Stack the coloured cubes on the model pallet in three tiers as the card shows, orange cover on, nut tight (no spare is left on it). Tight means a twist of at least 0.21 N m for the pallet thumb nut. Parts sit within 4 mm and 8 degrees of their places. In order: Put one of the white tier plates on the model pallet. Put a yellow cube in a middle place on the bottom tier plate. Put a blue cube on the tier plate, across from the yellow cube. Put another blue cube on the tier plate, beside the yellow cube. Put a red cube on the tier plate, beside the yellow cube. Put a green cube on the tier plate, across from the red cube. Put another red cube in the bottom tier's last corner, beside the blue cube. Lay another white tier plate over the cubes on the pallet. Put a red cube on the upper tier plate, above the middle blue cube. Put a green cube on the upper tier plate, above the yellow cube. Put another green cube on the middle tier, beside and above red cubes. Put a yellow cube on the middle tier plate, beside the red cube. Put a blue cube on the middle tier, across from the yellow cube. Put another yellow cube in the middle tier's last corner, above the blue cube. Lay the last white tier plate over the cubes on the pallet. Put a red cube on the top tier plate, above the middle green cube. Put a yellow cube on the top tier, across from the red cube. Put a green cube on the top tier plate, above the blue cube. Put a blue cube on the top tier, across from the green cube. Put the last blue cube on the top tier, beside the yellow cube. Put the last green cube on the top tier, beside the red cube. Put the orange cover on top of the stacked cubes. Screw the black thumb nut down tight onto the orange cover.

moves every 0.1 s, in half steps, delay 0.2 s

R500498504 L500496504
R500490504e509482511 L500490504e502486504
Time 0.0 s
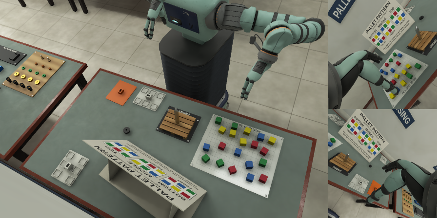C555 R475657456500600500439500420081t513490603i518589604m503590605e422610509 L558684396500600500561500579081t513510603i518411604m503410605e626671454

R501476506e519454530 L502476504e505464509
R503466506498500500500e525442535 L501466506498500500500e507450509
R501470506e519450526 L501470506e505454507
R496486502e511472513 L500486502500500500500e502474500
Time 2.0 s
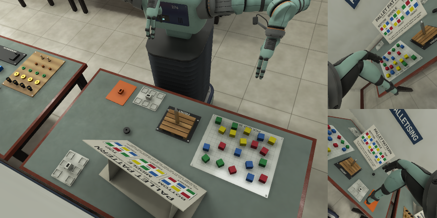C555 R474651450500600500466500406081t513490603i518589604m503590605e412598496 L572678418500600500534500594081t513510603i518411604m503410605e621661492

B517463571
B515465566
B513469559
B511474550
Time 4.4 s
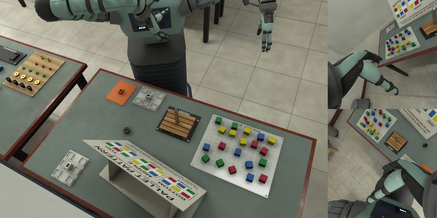C555 R486649455566535566498589455081t513490603i518589604m503590605e385616445 L579678450500600500495500600081t513510603i518411604m503410605e594662540

R484424402619570458500e437576492
R461436369625572460500e436572502
R438462341631574461500e433578507
R415494325632574463500e436576516
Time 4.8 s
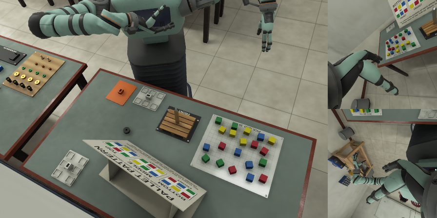C555 R486631436591465521527590533081t513490603i518589604m503590605e371630442 L579678450500600500495500600081t513510603i518411604m503410605e594662540

R391534322634572463500e441570522
R368568330632572465500
R343590339616576467500
R320596353591582477500
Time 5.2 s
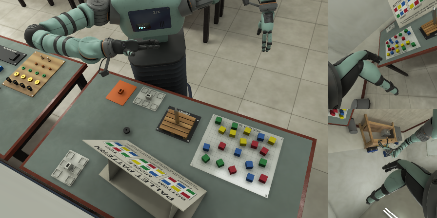C555 R465634395567469432574518564081t513490603i518589604m503590605e357645446 L579678450500600500495500600081t513510603i518411604m503410605e594662540

R303604380573580489500e453544546
R301612420567572497500e459544544
R315616461566560503500e461536548
R334612493566550505500e467528545
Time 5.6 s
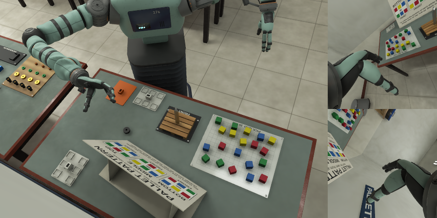C555 R423658364513521403597478509081t513490603i518589604m503590605e346655456 L579678450500600500495500600081t513510603i518411604m503410605e594662540

R357602518562538502500e474516542
R380588536556528502500e478510538
R403572546550520501500e483508530
R423556546542514500500e485504529
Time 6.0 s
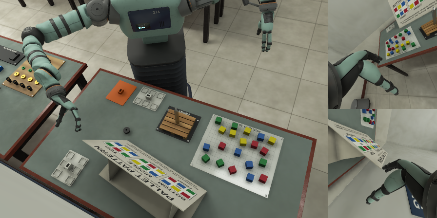C555 R388684364483564425593486467081t513490603i518589604m503590605e338661466 L579678450500600500495500600081t513510603i518411604m503410605e594662540

R443540543534510499500e490500521
R458528538528506499500e492502517
R471518529520504498500
R484510518512502499500
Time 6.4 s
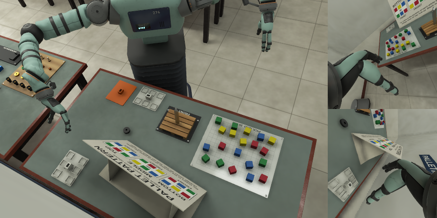C555 R372697375477583449590497456081t513490603i518589604m503590605e334662473 L579678450500600500495500600081t513510603i518411604m503410605e594662540

R493502509
hold
hold
hold
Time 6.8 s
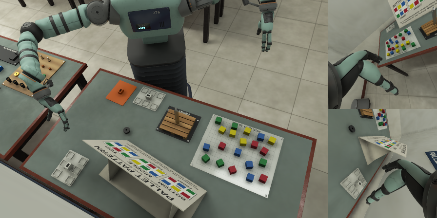C555 R369699378477587455589500455081t513490603i518589604m503590605e334661475 L579678450500600500495500600081t513510603i518411604m503410605e594662540

hold
R500496502
R500494504
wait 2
R497510490t500501500i500499500m500499500
R496528476t500506501i500494501m500493500
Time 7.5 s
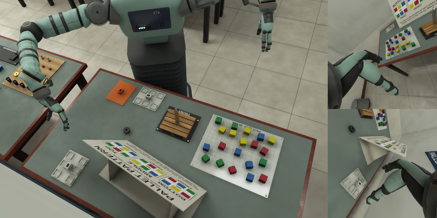C555 R369699378477587455589500455081t513490603i518589604m503590605e334661475 L579678450500600500495500600081t513510603i518411604m503410605e594662540

R498546462t500511501i500489501m500488500
R497560451t500515501i500486501m500488500
R495568447t500513500i500488500m500488500
R495572445t500512500i500489500m500488500
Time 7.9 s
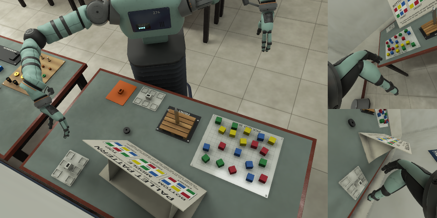C555 R369707371478587456589500455071t513497604i518580605m503581605e336667470 L579678450500600500495500600081t513510603i518411604m503410605e594662540

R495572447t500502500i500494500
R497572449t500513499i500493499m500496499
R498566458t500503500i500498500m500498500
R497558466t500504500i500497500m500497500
